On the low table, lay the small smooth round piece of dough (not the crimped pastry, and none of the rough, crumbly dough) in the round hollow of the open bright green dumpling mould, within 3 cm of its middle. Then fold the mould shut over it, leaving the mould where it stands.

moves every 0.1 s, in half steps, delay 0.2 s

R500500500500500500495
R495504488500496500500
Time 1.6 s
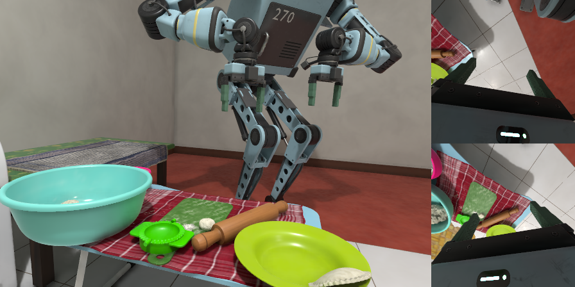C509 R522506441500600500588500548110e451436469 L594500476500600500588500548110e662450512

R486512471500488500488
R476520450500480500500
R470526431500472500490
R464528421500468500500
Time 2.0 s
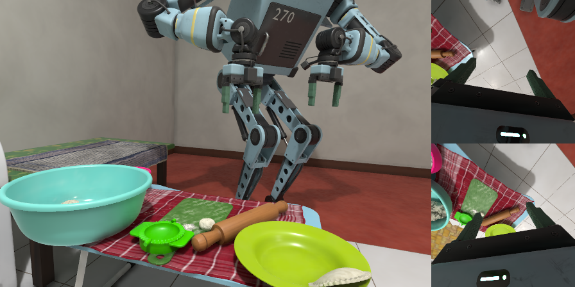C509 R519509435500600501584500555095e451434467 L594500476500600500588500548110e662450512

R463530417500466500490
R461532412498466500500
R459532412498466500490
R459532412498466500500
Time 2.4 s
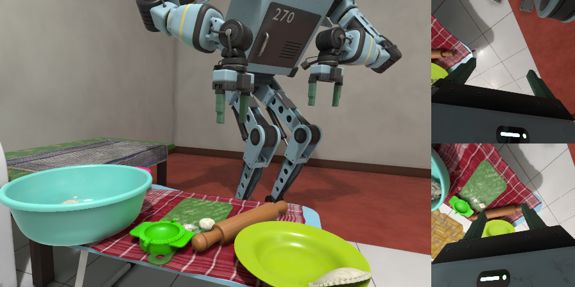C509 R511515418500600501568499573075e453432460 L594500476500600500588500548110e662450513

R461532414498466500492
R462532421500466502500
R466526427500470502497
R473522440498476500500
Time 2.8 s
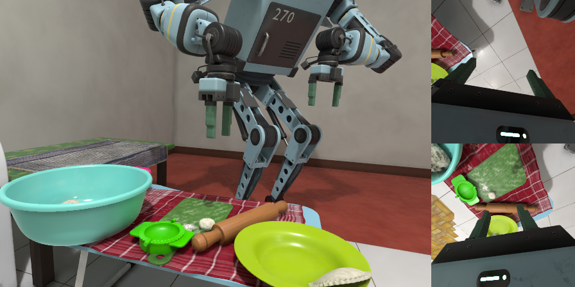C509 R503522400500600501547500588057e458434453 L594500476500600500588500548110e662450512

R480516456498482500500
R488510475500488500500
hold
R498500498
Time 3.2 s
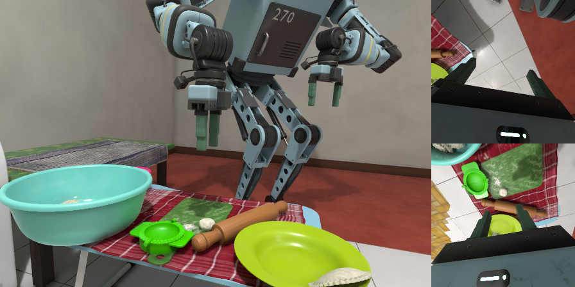C509 R499526390500600500534499594054e463436449 L594500476500600500588500548110e662450512

hold
hold
R500504500 L500504500e495512508
R500516502e500518504 L500516502e486536521
R500532504e500534504 L500530504e477560530
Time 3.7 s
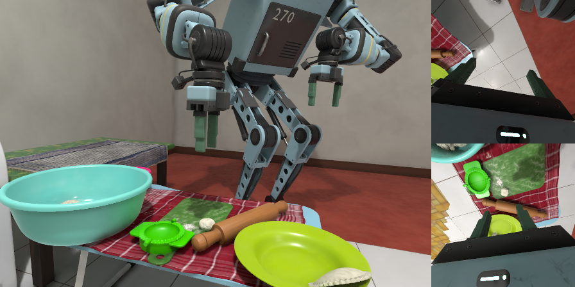C509 R498526389500600500534500594054e464437449 L594500476500600500588500548110e662451513

R500544504500500502500e502544502 L500542502e475572532
R500554502e504550500 L500552500502500500500e473576532
R500554500e506550500 L500556500e475572530
R500544498e500544498 L500546500e482562521
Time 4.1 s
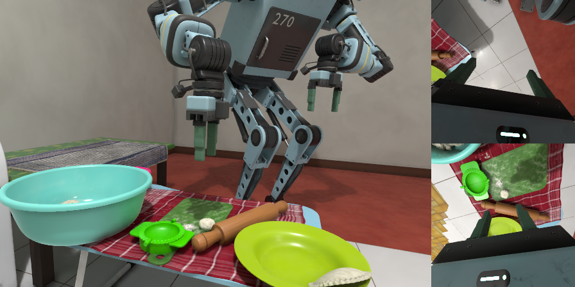C509 R498534390499600500534500594054e464446450 L594508477500600500588500548110e657465520

R498542500e498542498 L500542500e485560517
R500542500e498542498 L500542500e485560515
R500540500e498540498 L500542500e485560515
R500538498e496540496 L500540500e485558513
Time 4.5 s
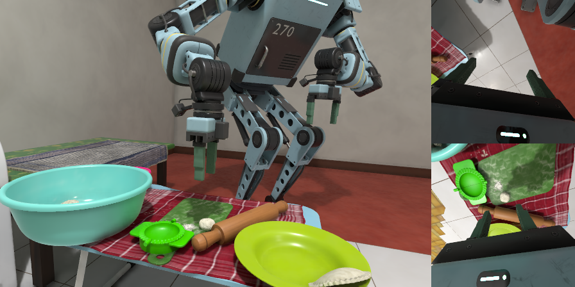C509 R498544390499600501534500594054e464455450 L594518477499600501588500548110e653478524

R500538500e496540496 L500540500e483558513
R502538500e496540496 L500538500e481558514
R500538498e494538496 L500538500e479558516
R500538498e494538496 L500538500e474560518
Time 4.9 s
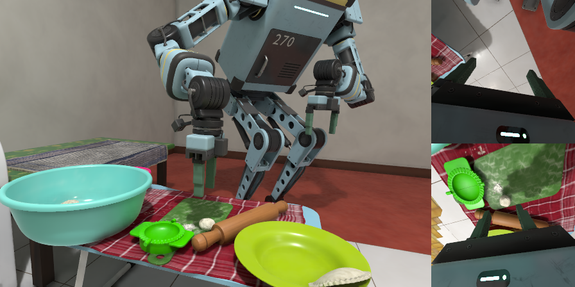C509 R498553390499600500534500594054e463463449 L594527477500600501588500548110e649491527

R502530498e490534495 L500532498e470560518
R502516498e488524497 L502518498e468548517
L502504500498500498500e473526516
R500498498
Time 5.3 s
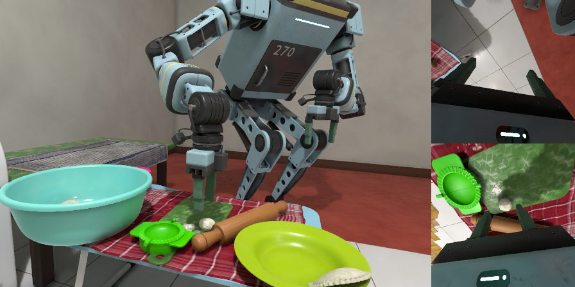C509 R498560390499600500534500594054e462470448 L594534476499600501588500548110e643503531

hold
hold
hold
R506518502498500498500
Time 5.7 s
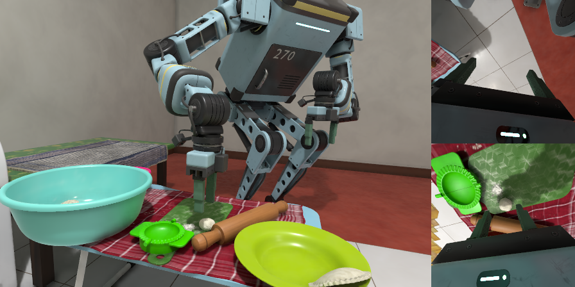C509 R498560389499600500534500594054e462470448 L594534476500600500588500548110e642504532

R510536503
R508544505
R506540502
R502536502
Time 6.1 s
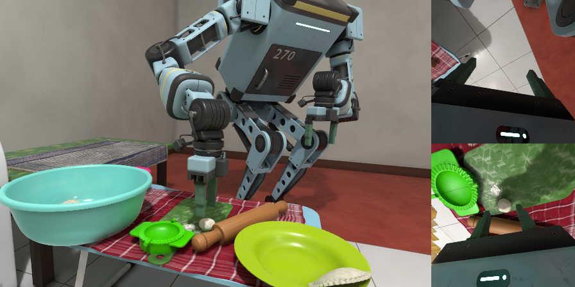C509 R500565390500600500534500594054e464474449 L594534477500600500588500548110e642504532

R500530500
R500518500
R500506500
hold
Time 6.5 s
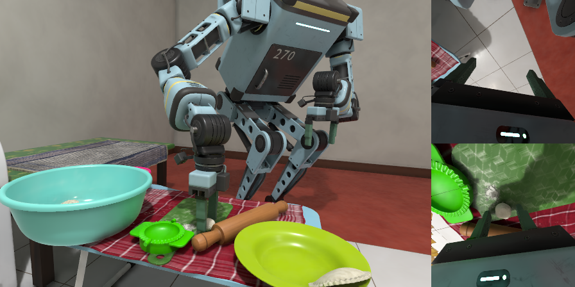C509 R500572390501600500534500594054e468478449 L594534477500600500588500548110e642504532

R500500500500500500473
hold
hold
hold
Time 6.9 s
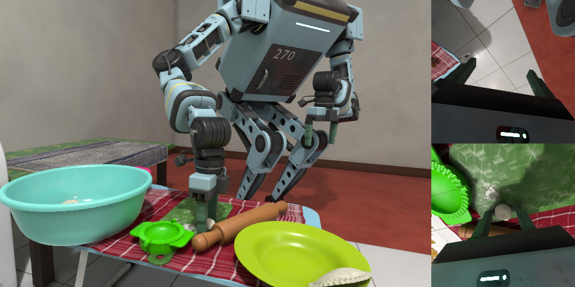C509 R500572390500600499534500594037e468478449 L594534476500600500588500548110e642504532

hold
hold
R500480502500498502500
R498458500500498506500
R489446493499498514500
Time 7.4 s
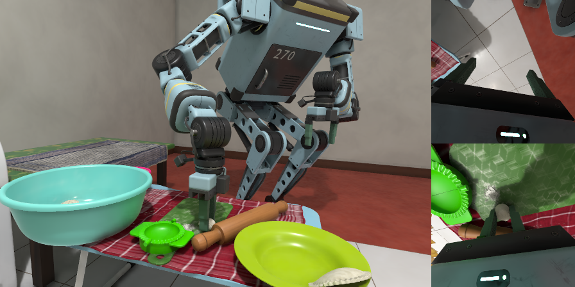C509 R500572390500600500534500594028e467477449 L594534477500600500588500548110e642504532

R477452484498498520500
R460472473498496526500
R445492465495496532500
R439502461495496536500
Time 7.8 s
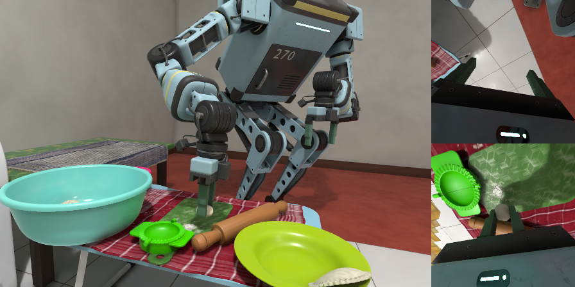C509 R497561388489599498532505595028e464472446 L594534477500600500588500548110e642504532

R439504461493496536500
R445502463493496532500
R450502468496496528500
R462502475496498522500
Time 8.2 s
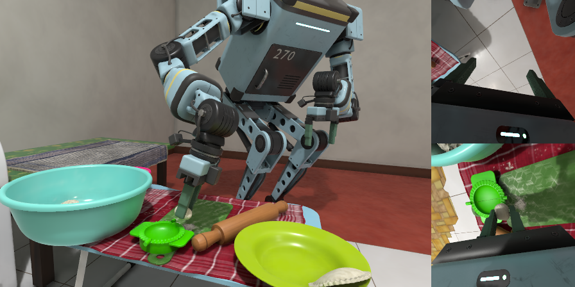C509 R484562380465593493526517595028e469474442 L594534477500600500588500548110e642504532

R473502484497498516500
R487500493
R496500498500500504500
R500500500
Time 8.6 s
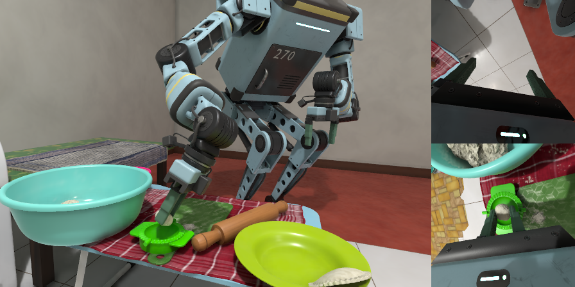C509 R477562375452587490522522595028e472475440 L594534477500600500588500548110e642504532

hold
R498502498
R494512498
R490522497498500500500
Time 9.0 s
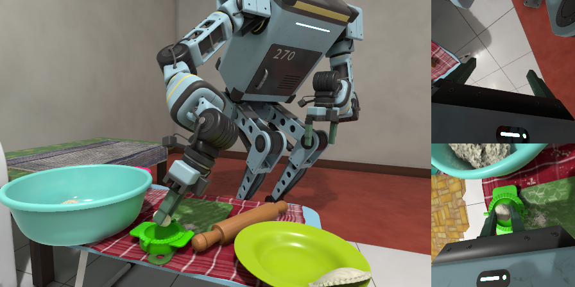C509 R477562375451587490522523595028e473475440 L594534477500600500588500548110e642504532

R486526497498502500500
R488524497498502500507
R492514497
R498506500
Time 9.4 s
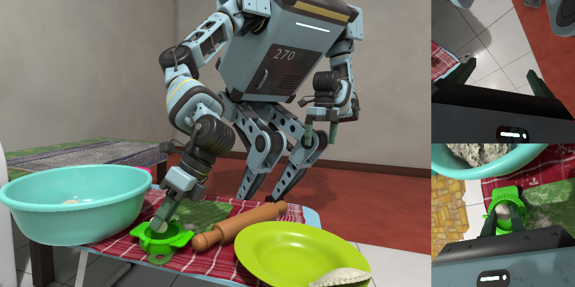C509 R474566374451587490523523595028e476477439 L594534477500600500588500548110e642504532

hold
hold
hold
R508480501494500500500
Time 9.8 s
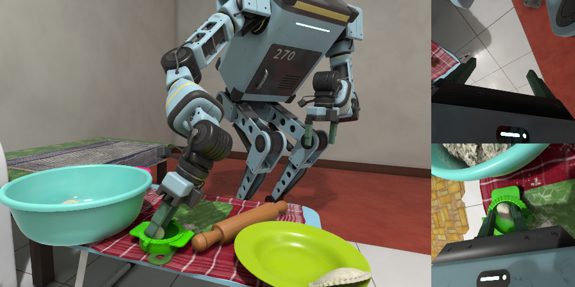C509 R474568374451587490523524594035e476478439 L594534477500600500588500548110e642504532

R516460501486500499511
R518458499478500500500
R520472498474498500523
R523480494468498499500
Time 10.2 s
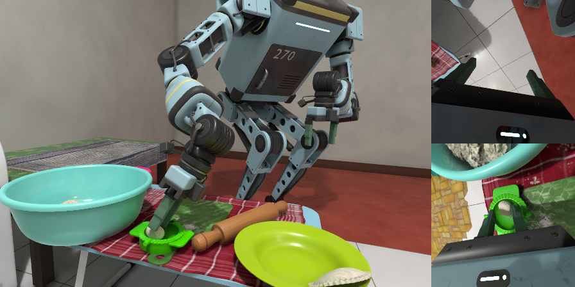C509 R476562374452586484523530593043e470475442 L594534477500600500588500548110e642504532

R523480492464500499513
R525480492462500501500
R525480494462500501513
R526480496462498501500
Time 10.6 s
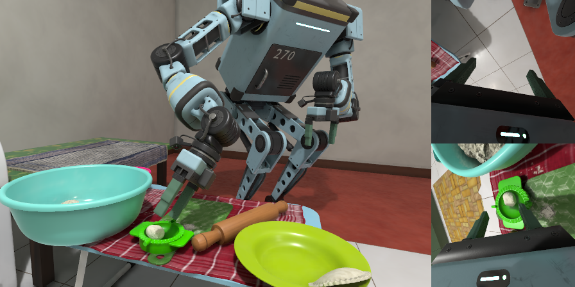C509 R480557373452580463523552583071e466474447 L594534477500600500588500548110e642504532

R524478498462498501513
R524478502462500501500
R526482504462500501503
R527496508462498501500
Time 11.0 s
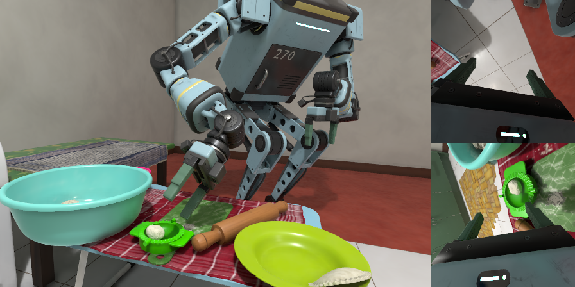C509 R486553372452565442522573564097e466477452 L594534477500600500588500548110e642504532

R525512510464498501500e524532522
R523520512470500500500e529532516
R517518507476500500500
R510512505486500501500
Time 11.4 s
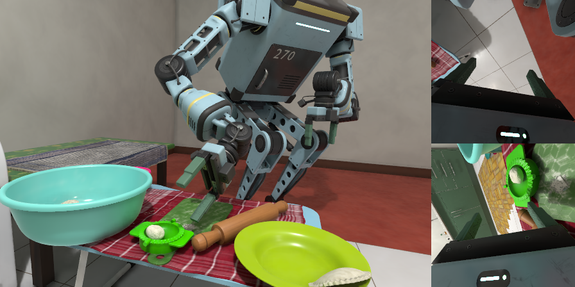C509 R491553374452547426521588543100e470483456 L594534476500600500588500548110e642504532

R504504502
hold
hold
R497510494
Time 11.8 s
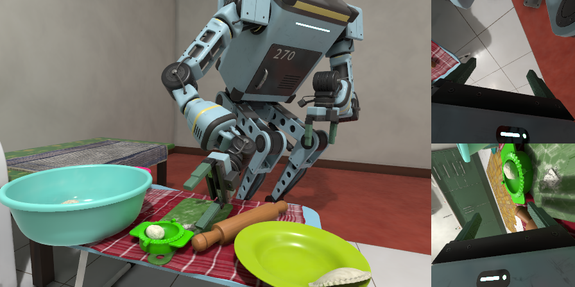C509 R493555375451541423522591534100e472486457 L594534477500600500588500548110e642504532

R493516485500502500500
R490516481
R490512479
R488510481
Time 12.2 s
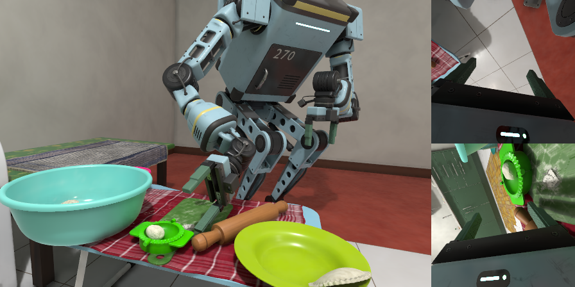C509 R492557373451541423522591534100e475487456 L594534477500600500588500548110e642504532

R489506483
R493494487
R499482490
R503476492502502498500
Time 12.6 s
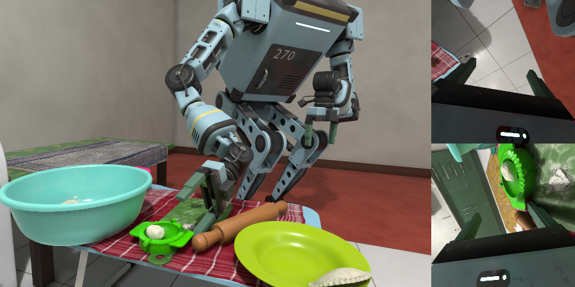C509 R490559369451541423522591534100e476487455 L594534477500600500588500548110e642504532

R503472492502504498500
R494466496500508494500
R486462501497512488500
R473460506494518479500
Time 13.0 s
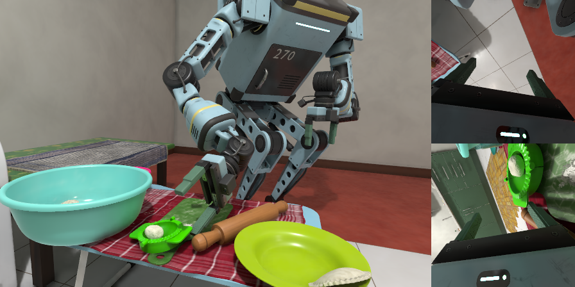C509 R490553367450542425524591535100e473485454 L594534477500600500588500548110e642504532

R465462511490520475500
R459466513488522475500
R457474514488522475500
R453480516488524475500e469474511
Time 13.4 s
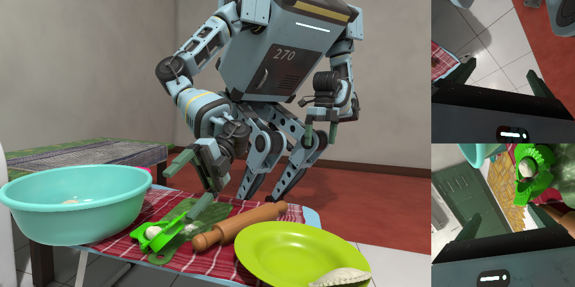C509 R484545369447546429542587526100e466480457 L594534477500600500588500548110e642504532

R448486518488524477500
R448494522488524477500
R450502526488522477500
R450510526488524477500
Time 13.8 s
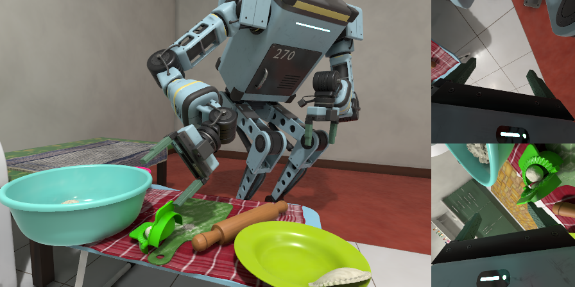C509 R473541373444550434560579509100e459475460 L594534476500600500588500548110e642504532

R450516528488524477500
R452522528488524477500
R458524527488522481500
R477516514493514489500
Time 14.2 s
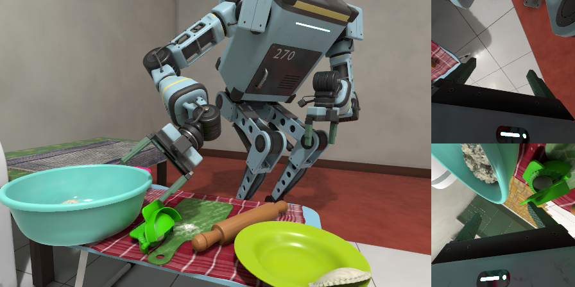C509 R463544378442555440573568491100e456473466 L594534477500600500588500548110e642504532

R492506505
hold
R500500500500500500500
hold
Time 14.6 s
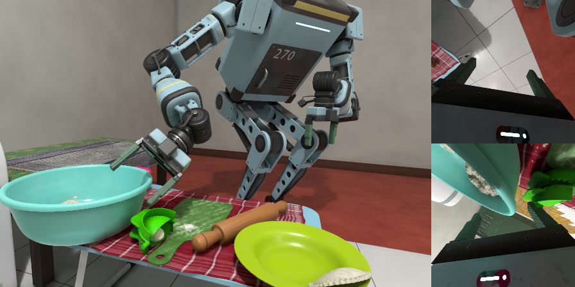C509 R458546381441556442577562481100e456474468 L594534477500600500588500548110e642504532

R502498500
R513488509
R527476518500500498500
R540464527502500496500e486484505
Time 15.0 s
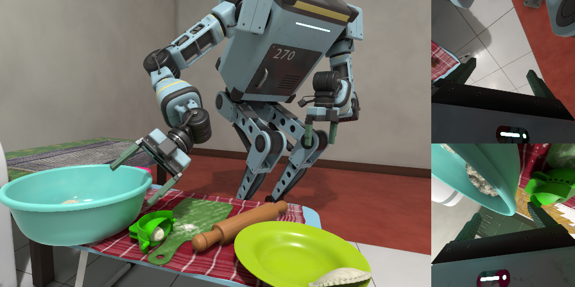C509 R459546381441556442577562481100e456474469 L594534477500600500588500548110e642504532

R548456532e484482505
R548456532502500498500
R544460530504500496500
R534468523
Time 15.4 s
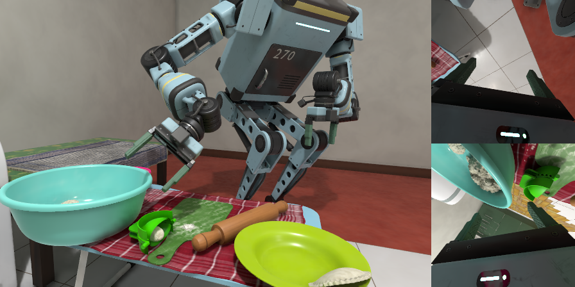C509 R467538387442558443578560482100e453471470 L594534477500600500588500548110e642504532

R525476516
R513488509
hold
hold
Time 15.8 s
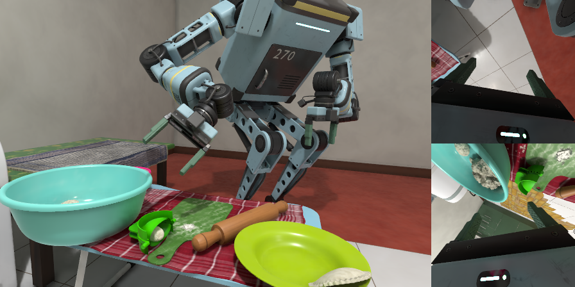C509 R474532392443560444579559483100e452470471 L594534477500600500588500548110e642504532

hold
hold
hold
hold
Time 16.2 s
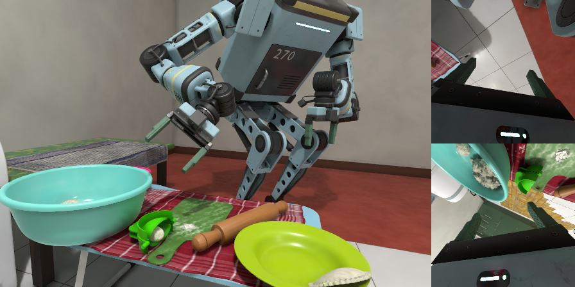C509 R474531392443560444579559483100e452470471 L594534477500600500588500548110e642504532

hold
hold
hold
hold
hold
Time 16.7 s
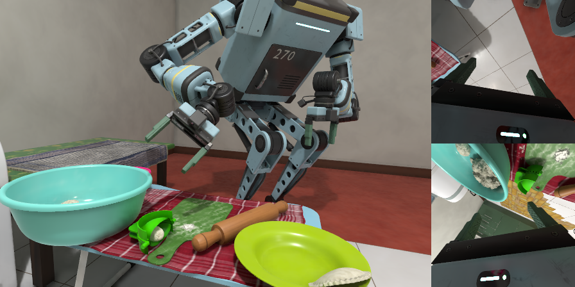C509 R474531392443560444579559483100e452470471 L594534477500600500588500548110e642504532

hold
hold
hold
hold
